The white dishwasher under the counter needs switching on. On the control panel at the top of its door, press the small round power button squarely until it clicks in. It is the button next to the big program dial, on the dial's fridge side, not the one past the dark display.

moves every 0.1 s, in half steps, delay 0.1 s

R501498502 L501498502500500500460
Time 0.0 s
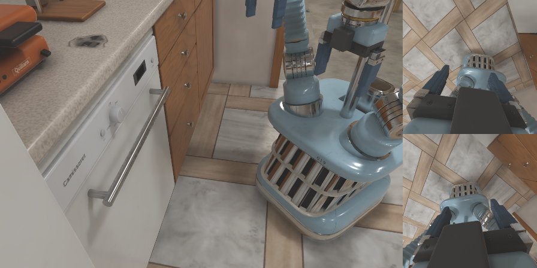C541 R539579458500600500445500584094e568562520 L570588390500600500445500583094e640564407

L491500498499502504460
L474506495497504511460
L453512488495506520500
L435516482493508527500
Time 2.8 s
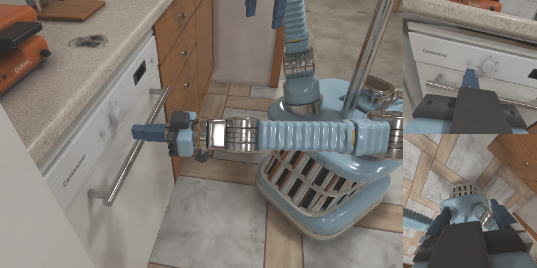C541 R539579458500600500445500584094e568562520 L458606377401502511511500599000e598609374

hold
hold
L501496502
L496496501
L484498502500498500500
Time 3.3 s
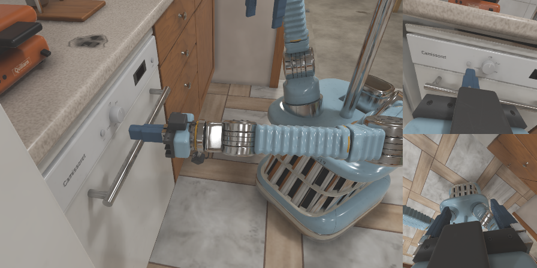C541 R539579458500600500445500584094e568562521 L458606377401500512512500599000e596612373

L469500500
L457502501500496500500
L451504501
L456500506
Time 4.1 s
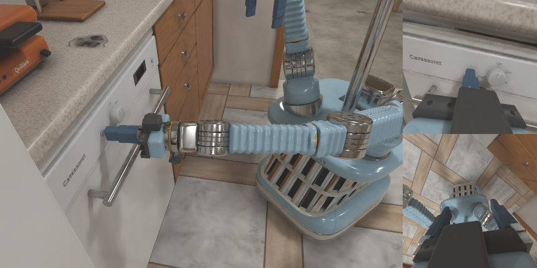C541 R539579458500600500445500584094e568562520 L444607377400500510510500600000e580619386

L493498504500498500500
L495496503
L493496504
hold
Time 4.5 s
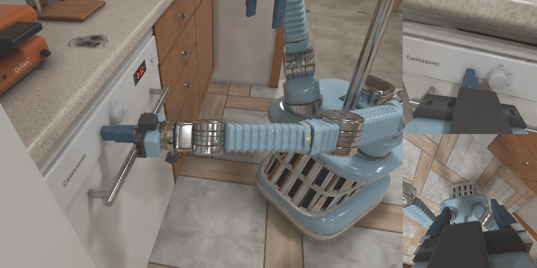C541 R539579458500600500445500584094e568562520 L442607378400500509509500600000e578620389

L497496503
L508496500
L524496496
L540496494
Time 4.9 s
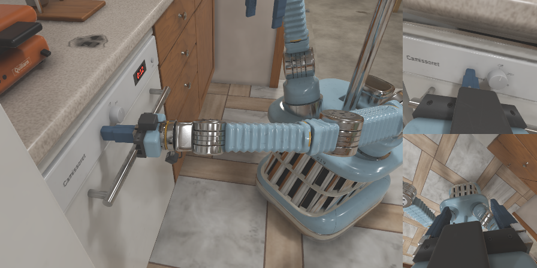C541 R539579458500600500445500584094e568562520 L442607378400500509509500600000e578620388

L544496492
L530496496
hold
hold
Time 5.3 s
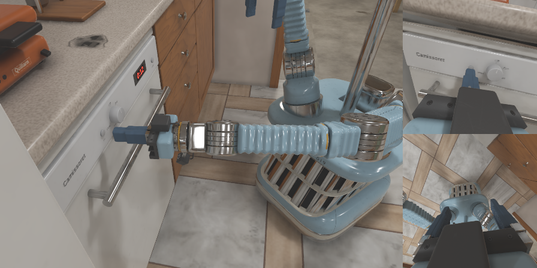C541 R539579458500600500445500584094e568562521 L449607376400500509509500600000e587615380

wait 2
L502496501
L504494501
hold
L502494501
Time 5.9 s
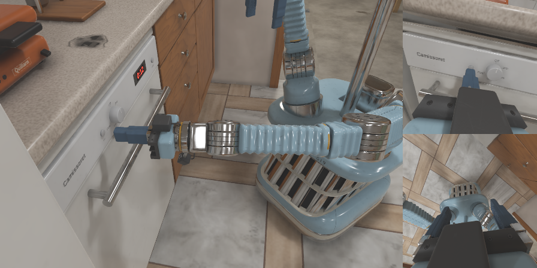C541 R539579458500600500445500584094e568562520 L450607376400500509509500600000e587615379

hold
hold
L506496500501500502540
L526496495501500502540
L549496491500500500540
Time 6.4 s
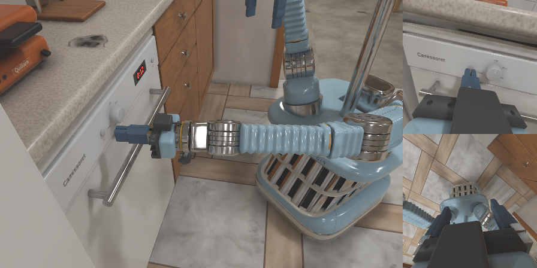C541 R539579458500600500445500584094e568562521 L450607376400500509509500600009e588615379

L574496484500500500540
L585496485500500500540
L581498485500500500540
L564496491500502500535
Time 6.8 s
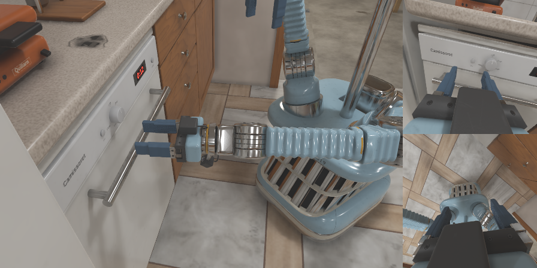C541 R539579458500600500445500584094e568562521 L465607373400500508508500600067e602610370

L538498494
hold
hold
L501496502
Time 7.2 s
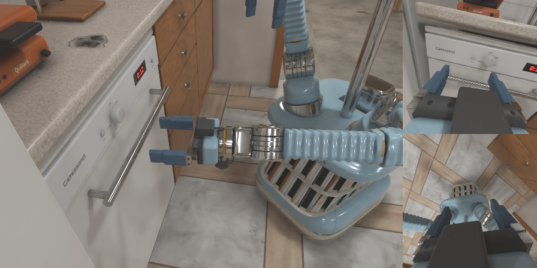C541 R539579458500600500445500584094e568562520 L472607372400500509509499600094e610609365

hold
hold
hold
hold
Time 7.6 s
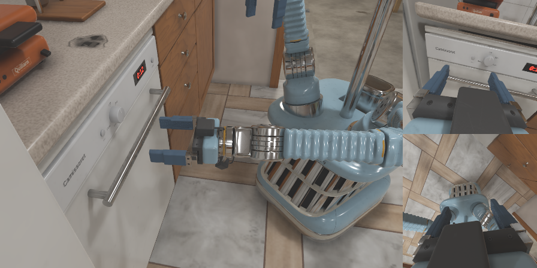C541 R539579458500600500445500584094e568562520 L472607372400500509509499600094e610609365

hold
hold
hold
hold
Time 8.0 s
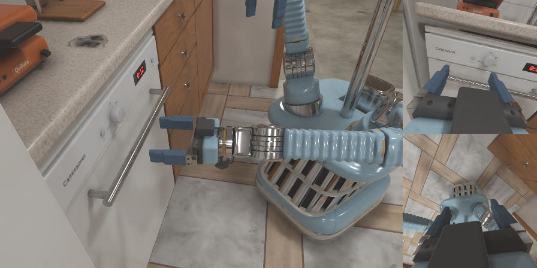C541 R539579458500600500445500584094e568562520 L472607372400500509509499600094e610609365

done
